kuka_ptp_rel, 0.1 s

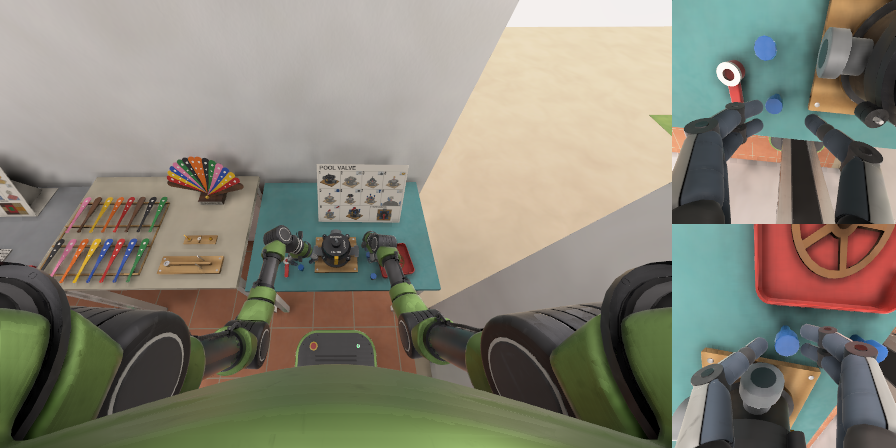R joints -7 4 66 15 -34 157, 512 -153 823, -4 -1 -100, -94 -35 4, 36, tips 0 -27 145, 12 26 147, -12 26 146. L joints -3 1 79 38 -80 87, 455 141 875, -1 4 -100, 1 -100 -4, 46, tips 0 32 145, 12 -31 147, -12 -31 146. Torso joints 830. Base. Head 0 60. Camera 100 0 1819, 50 0 -87, 0 -100 0

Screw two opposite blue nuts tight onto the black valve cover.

R: GRIP(35.8)
L: GRIP(45.8)
